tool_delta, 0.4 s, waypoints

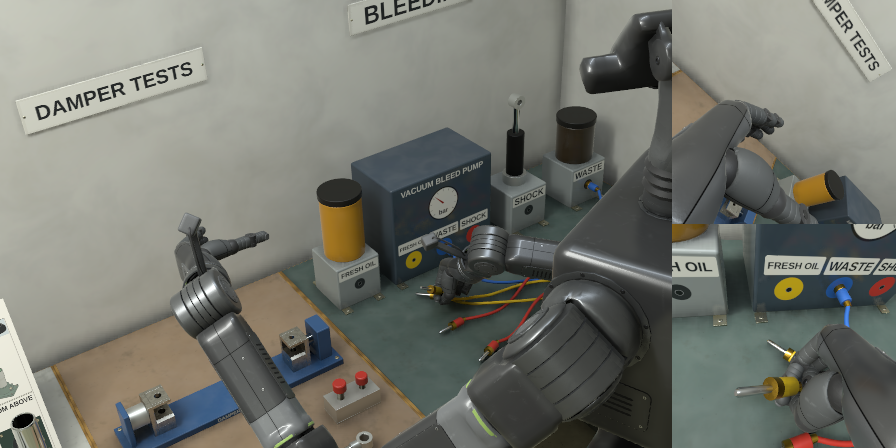R 106 1102 1378, -39 92 -9, 1 11 99, 0, tips 12 58 100, 24 28 93, 7 46 63, -10 43 55, -22 42 50. L -223 737 1119, 49 17 86, 87 -21 -45, 96, tips 15 12 123, 21 -106 124, 4 -106 125, -13 -107 122, -28 -104 102. Base. Camera 1124, -5 54 84, 100 8 0

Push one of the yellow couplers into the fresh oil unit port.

R492502520500500500500t511514486i501499499m500499499r500500500l500500500 L500500500500500500500 B500500500
